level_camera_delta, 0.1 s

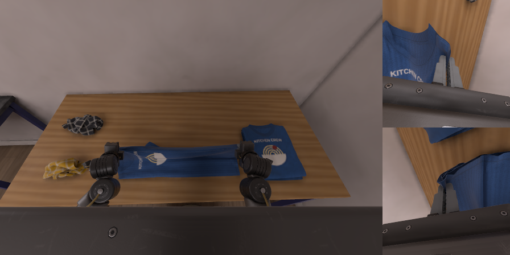R 240 661 328, 3 70 72, 1 72 -70, 3. L -365 660 317, -27 69 67, 6 -68 73, 4. Base. Head 0 56. Camera 1629, 0 83 56, 100 0 0

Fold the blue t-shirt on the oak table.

R499519521487500499498 L500519521488500496497 B500500500
